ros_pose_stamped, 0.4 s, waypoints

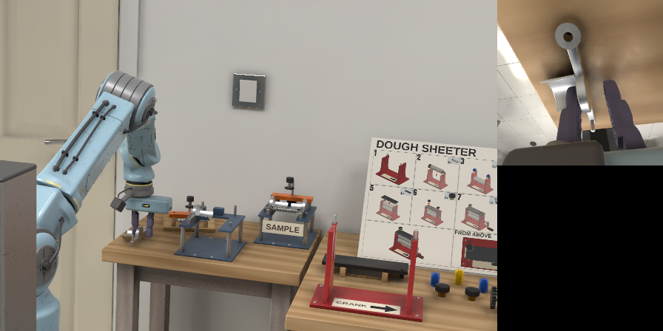R 675 9 23, 0 0 -100, 3 -100 0, 23. Camera -1117 -629 604, 96 20 -21, 22 -97 6
pose: {position: {x: 0.6747, y: 0.0087, z: 0.0231}, orientation: {x: -1.000, y: -0.015, z: 0.000, w: 0.001}}
gripper: {position: 0.0231}

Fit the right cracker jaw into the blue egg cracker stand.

pose: {position: {x: 0.6747, y: 0.0086, z: 0.0230}, orientation: {x: -1.000, y: -0.015, z: 0.000, w: 0.000}}
gripper: {position: 0.0001}
